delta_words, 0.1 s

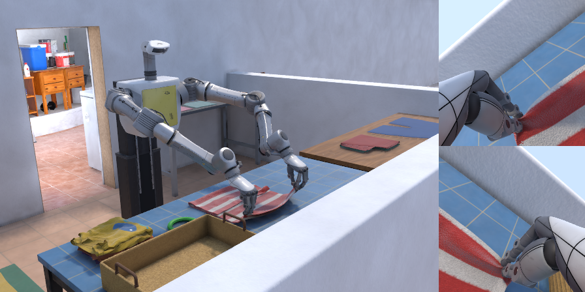R 100 738 1594, 4 100 -5, 71 -6 -70, 0, tips 17 42 134, 25 54 136, 2 52 134, -11 49 131. L 332 734 1820, 5 100 -4, -70 7 71, 0, tips 17 -41 135, 26 -54 136, 4 -52 136, -11 -51 131. Base. Camera 810, -1 28 96, 100 3 0

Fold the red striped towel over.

R left 2 up 3 away 2 tipaway 0t505538481i494477489m503490494r500503501 L left 2 up 3 away 2 tipaway 0t506458479i493522489m502511494r500500500 B500500500
